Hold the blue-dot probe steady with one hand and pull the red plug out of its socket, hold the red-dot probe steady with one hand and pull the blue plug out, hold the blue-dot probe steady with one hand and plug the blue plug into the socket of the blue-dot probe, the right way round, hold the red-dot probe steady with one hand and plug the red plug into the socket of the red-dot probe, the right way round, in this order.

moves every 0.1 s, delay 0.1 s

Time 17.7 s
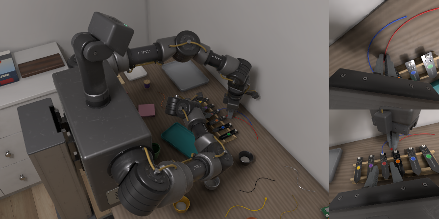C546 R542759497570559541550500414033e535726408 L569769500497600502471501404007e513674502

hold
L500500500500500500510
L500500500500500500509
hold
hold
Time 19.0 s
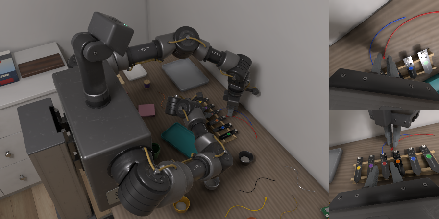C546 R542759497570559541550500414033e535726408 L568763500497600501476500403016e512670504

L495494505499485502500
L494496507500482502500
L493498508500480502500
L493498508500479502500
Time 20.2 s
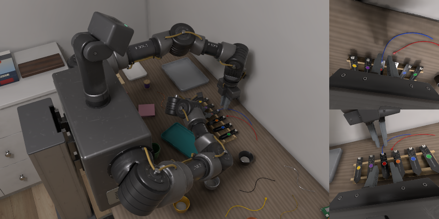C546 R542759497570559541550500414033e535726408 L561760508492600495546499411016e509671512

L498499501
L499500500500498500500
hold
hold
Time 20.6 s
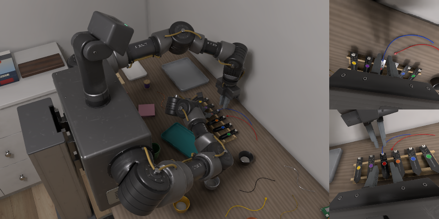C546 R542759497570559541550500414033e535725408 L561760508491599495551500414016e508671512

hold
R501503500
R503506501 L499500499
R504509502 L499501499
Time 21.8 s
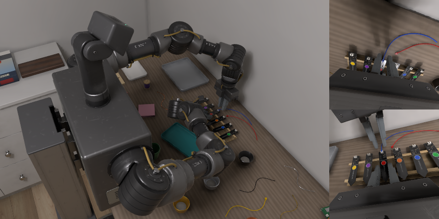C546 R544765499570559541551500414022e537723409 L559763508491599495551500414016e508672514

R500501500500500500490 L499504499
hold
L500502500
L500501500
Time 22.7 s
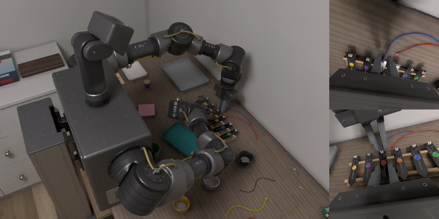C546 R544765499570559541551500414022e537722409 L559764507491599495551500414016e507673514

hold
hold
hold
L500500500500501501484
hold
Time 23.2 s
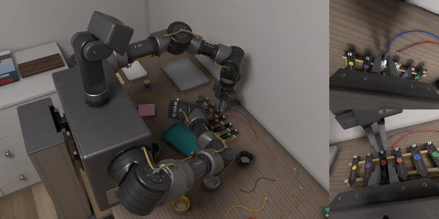C546 R544765499570559541551500414022e537722409 L558764507491599495550500414016e507673515

L500500500500500500500
hold
hold
hold
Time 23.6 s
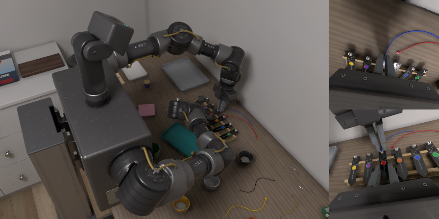C546 R544765499570559541551500414022e537722409 L558764507491599495550500413007e507673515

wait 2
L502500501
R499501499 L504500502
L506500503
L507499505
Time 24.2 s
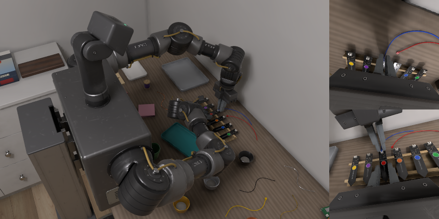C546 R544765499570559541551500414022e537722409 L558765507490599494550500414007e508674513

L508499505
R500501500 L506500504
L504500501
hold
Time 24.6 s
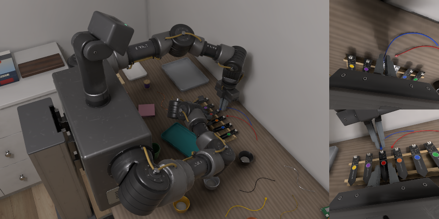C546 R544765499570559541551500414022e537723409 L561764508491599495550500414007e509674511

hold
L500500501
hold
hold
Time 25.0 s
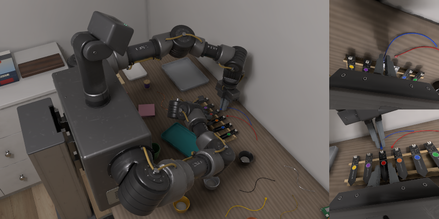C546 R544765499570559541551500414022e537723409 L561764508491599495550500414007e509674511

R500501500500500501511
L500499500
R500499500 L500497500
R500497500 L500496500
R499494499 L501495498
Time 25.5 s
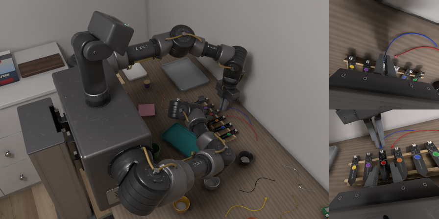C546 R544765499569559541551500414033e537723409 L561764509491599495550500414007e509673511

R499492498 L503496494500501500500
R499490495 L506497488500502500500
R502490491500501499500 L509499483500502500500
R507491482500503500500 L512500477500503500500
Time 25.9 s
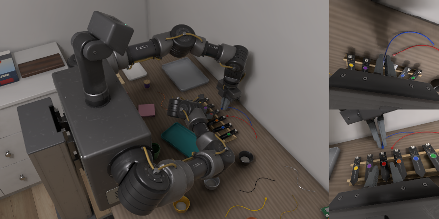C546 R544762498569559541551500414033e537724407 L563762506491599495549500413007e511673508

R512493473500504500500 L514501472500504500500
R515496464500505500500 L515501470500504500500e513504466
R518498461500506499500 L515501470500504500500e512505464
R516499465500506499500 L514501473501503500500e510504464
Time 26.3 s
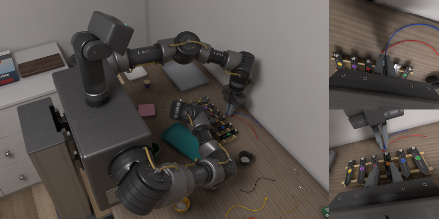C546 R548759487571559537546500411033e539731397 L568763496491599495545500411007e516675495

R512499474500505500500 L512502477501503500500e508506466
R507499485 L509501483e505505474
R503500493 L506501489500502499500e503506484
L503500495e501504493
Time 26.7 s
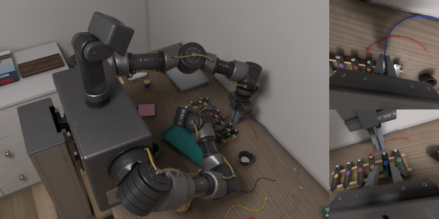C546 R553759477573559534542501409033e540735391 L572763487491599496542501409007e518677485

Le501503497
hold
hold
R500500500
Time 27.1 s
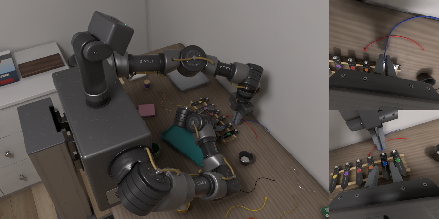C546 R553759478573559534541500409033e540735391 L573763487491600496541500409007e518678484

R501502500
R502504501 L500500500499500501500
R503507501 Le500499498
R504510502 L499501499
R504511501 L499501500
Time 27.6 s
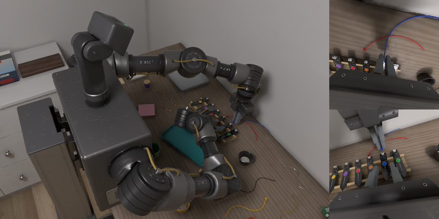C546 R553761478573559534541500409033e542733391 L573763487490599495541500409007e518677483

R503510501 L499502500
R502507501500500499496
R501505500 L499501499
R500503500500500500484 L499501499
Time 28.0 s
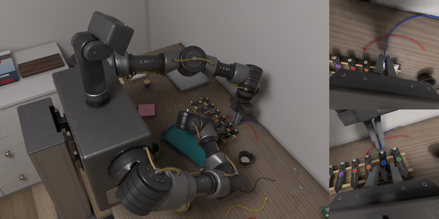C546 R555764478574559533541500409029e543731392 L572764487490599495541500409007e518678484

L499501499
hold
hold
R500500500500500500490
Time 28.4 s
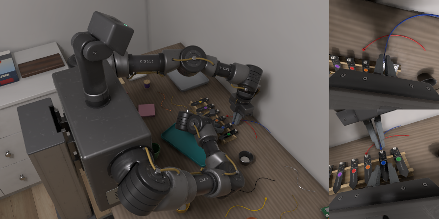C546 R555765478574559533541500409022e543731392 L572764486490599495541500409007e518678484

R500500500500500500490 L499501500
R500500500499500500490
hold
hold
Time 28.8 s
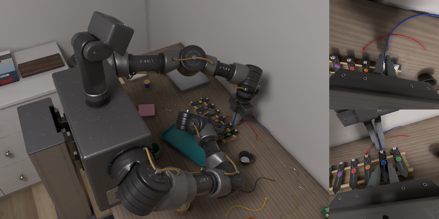C546 R555765478574559533541499409022e543732392 L572765486490599495541500409007e518678485

hold
L498500498
L497500497
L496499497
L495499498
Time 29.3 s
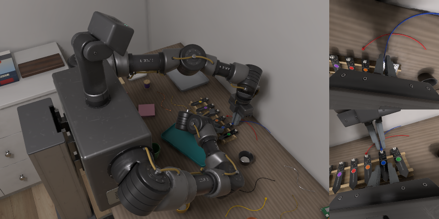C546 R555765478574559533541499409022e543732392 L571765486490599495541500409007e518677486

L495500498
L495500498
L496500498
R501501501
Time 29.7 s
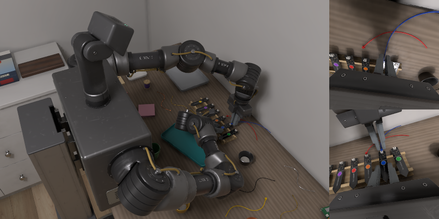C546 R554765478574559533541499409022e543732392 L570765485491600496541500409007e517676490

hold
hold
R504501501 L496500498
R506501502 L494500497
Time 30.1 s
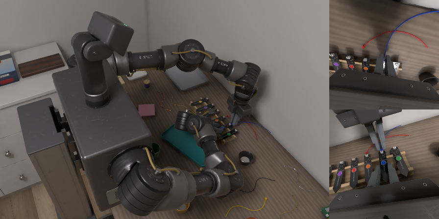C546 R554765478574559533541499409022e543732392 L570765485491600496541500409007e517676490

R508501502 L493500496
R509501503 L491500496
R509500502 L492500495499500502500
hold
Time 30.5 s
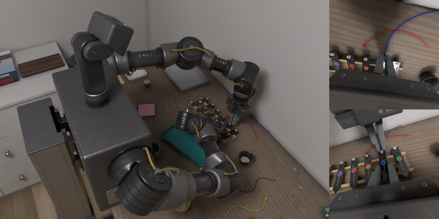C546 R554765479574559533541499409022e543732392 L569764485493600497541500409007e516674494

hold
hold
R506500501 L495501496
R504500500 L498501497
R502500500 L500501498
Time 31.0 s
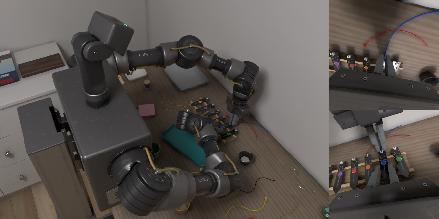C546 R554765479573559533541499409022e543732392 L569764485492600497541500409007e516675492

R501500499 L502501499
R500500499
hold
hold
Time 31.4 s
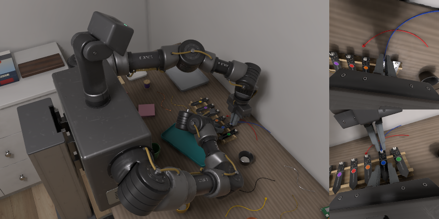C546 R555765478574559533541500409022e543732392 L569764485490599496541500409007e517676489

R499500500501500500511 L501501501500500499510
L501501500500500499509
hold
hold
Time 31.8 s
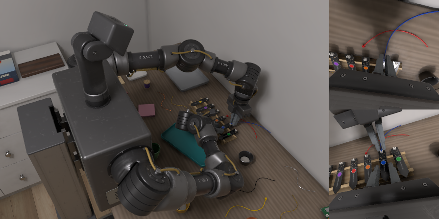C546 R554765478573559533541500409033e543732392 L570765485491599495541500409016e517676490

R500499500 L500499500
R500498500 L500497500
R499495500 L501495501
R498493499 L502493501
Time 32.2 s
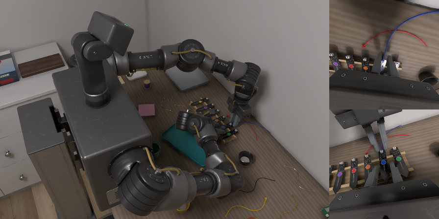C546 R555764478574559533541500409033e543732392 L570764485491599495541500409016e517675490

R497491501500499500500 L502491502500501500500
R495490505 L502490503500502500500
R490489513500498500500 L502491505500505500500
R484492523499496500500 L501494508500509499500
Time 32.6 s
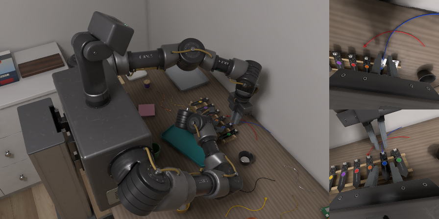C546 R553761479573559534542500409033e541733394 L571761486491599496540500408016e517674489

R481494531499495500500 L500497511500513498500
R478497537499494501500 L499500514501516498500
R479498535500495501500 L499502515501519497500
R483499527500495501500 L498502514501520497500
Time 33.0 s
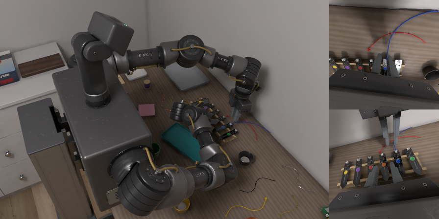C546 R546759491570560538548499412033e536728404 L571760490492600498523500403016e516671493

R490499517 L498502514500520497500
R494500508 L498503514500519498500
L499503514500518498500
L499502512500517498500
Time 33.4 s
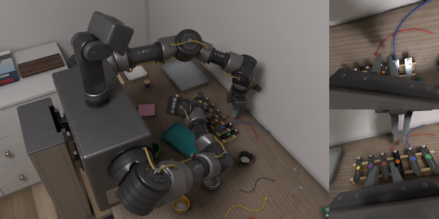C546 R542759497569560540551500414033e535726408 L570761496495600499497499400016e514670499

L499501510500514498500
L499501507500509498500
L499501504500505499500
L500500502
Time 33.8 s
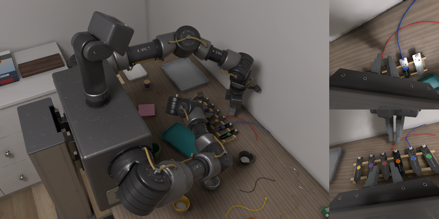C546 R542759497569560540551500414033e535726408 L570762499498600500480500402016e513668503

hold
hold
hold
L499506500501501500497
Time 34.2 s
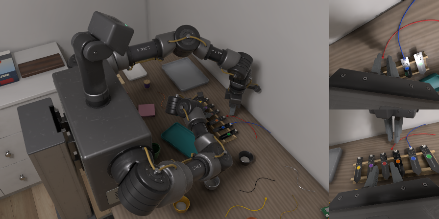C546 R542759497569560540551500414033e535726408 L570762499498600500479500402016e513668503

L498512500500501499500
L498516500500501499500
L498515501
L498512501
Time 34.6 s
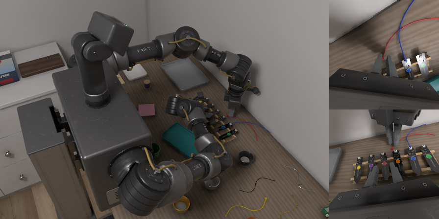C546 R542759497569560540551500414033e535726408 L569766500499600500478500402013e513672503

L498508500
L499504500
hold
hold
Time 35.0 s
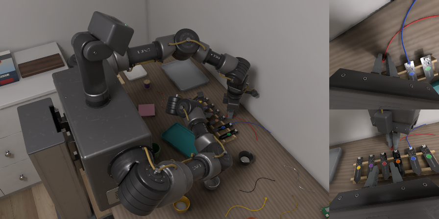C546 R542759497569560540551500414033e535726408 L569769500499600500478500402013e512673504

hold
L500499500500500500487
hold
hold
hold
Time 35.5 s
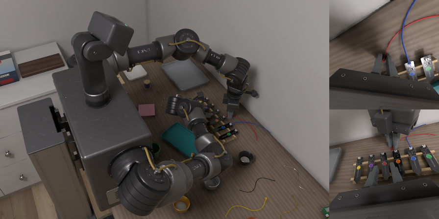C546 R542759497569560540551500414033e535726408 L569769500499600500478500402007e512673504

hold
hold
R501502501 L500498500500498500500
R502505501 L499497500500496501500
R503509502 L498493501500492502500
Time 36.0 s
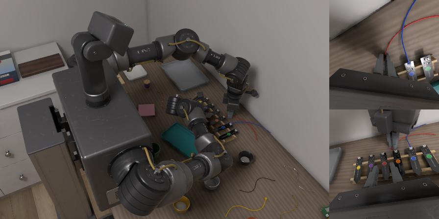C546 R542760498569560540551500414033e535725408 L568768500499600500481500402007e512673504

R504511502 L497491501500489503500
R504511502 L497490503500485504500
R503509501500501500496 L495491504500483505500
R501506501 L494493506500481505500
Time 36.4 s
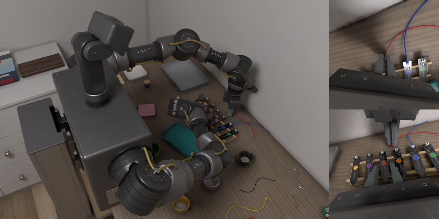C546 R544764498569560540550500414032e536724409 L567765501494600499498499400007e513673502

R500503501500500500491 L493496508500481505500
R500501500 L492499509499481505500
R500501500500500500490 L491500510499481505500
R500501499500500500490 L491500509499481505500
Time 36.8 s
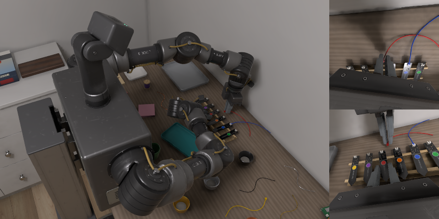C546 R544765499569560540550500413022e536723409 L564764505487599496527499404007e514675500

R500501500500500500490 L492500509499481504500e500505501
L493501508499483504500e499502501
L493501507499486503500
L495501505499490502500
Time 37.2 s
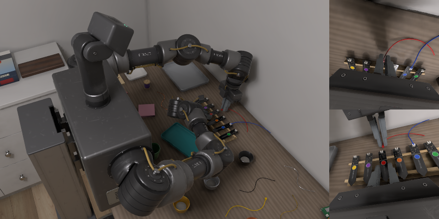C546 R544765499569560540550500414022e536724409 L562764507484598492545500411007e514677500

L496501503500494502500
L497501501500497501500
Le499497503
L499500500
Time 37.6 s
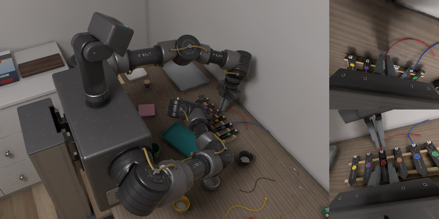C546 R544765499569560540550500414022e536724409 L560765508483598491550500413007e513677502

hold
hold
hold
L499500499
L497500498500499500500
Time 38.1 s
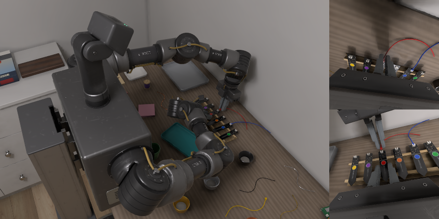C546 R544765499569560540550500413022e536723409 L560765508483598491550500413007e513676502

L495500498
L496499498
L496499497
L496500497
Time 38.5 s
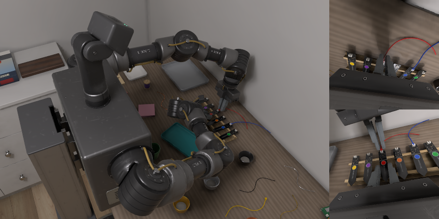C546 R544765499569560540550500413022e536723409 L559765507484598491551500414007e512675506

L496500497
R501501500
hold
hold
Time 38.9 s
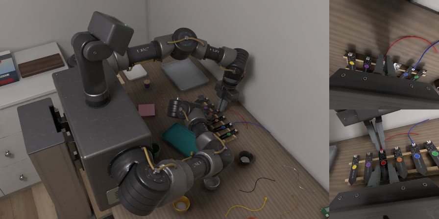C546 R543765498569560540550500414022e536724409 L558765507484598491551500414007e511675507

R504501501 L497500497
R506501502 L495500497
R508501502 L493500496
R509501503 L492501495
R509501502
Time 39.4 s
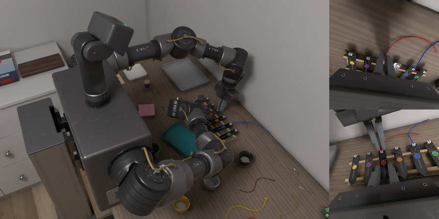C546 R544765499569560540551500414022e536723409 L558765507485599492551500414007e510674510

L494501495
hold
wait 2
R506501501 L496501496
R504501500 L498501497
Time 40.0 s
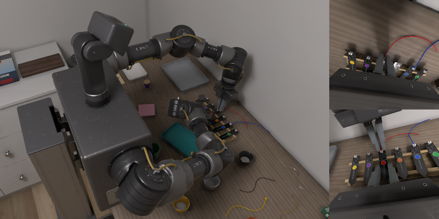C546 R544765499569561540551500414022e536723409 L558764507486599492551500414007e510674510

R502501500 L500501499
R501501499 L502501500
R500501499
hold
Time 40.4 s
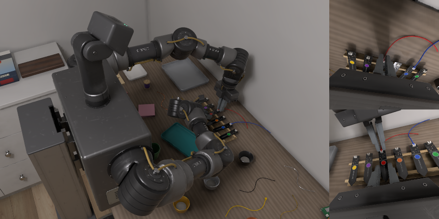C546 R544765499569560540550500413022e536723409 L558765507483598490551500414007e511675506

hold
R500500500500500500500
hold
hold
hold
R500500500
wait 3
R500500500500500500511 L501500501500500500510
L501500501500500500509
